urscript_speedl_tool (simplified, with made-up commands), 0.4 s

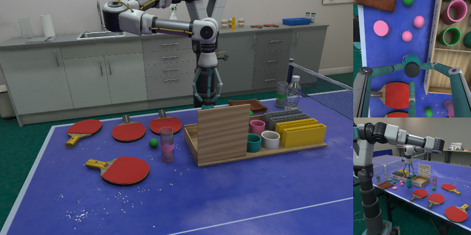R 118 431 1062, 1 100 0, -23 0 -97, 47, tips 0 -30 200, 26 15 200, -26 15 200. Base. Camera 576, -2 44 90, 100 4 0

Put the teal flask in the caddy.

speedl(in_tool([-0.001, 0.000, 0.025, 0.00, 0.00, 0.00]), a=5)
rq_move(206)
set_thumb([0.000, 0.019, 0.000])
set_index([-0.016, -0.010, 0.000])
set_middle([0.015, -0.009, 0.000])
set_base([0.000, 0.000, 0.000])
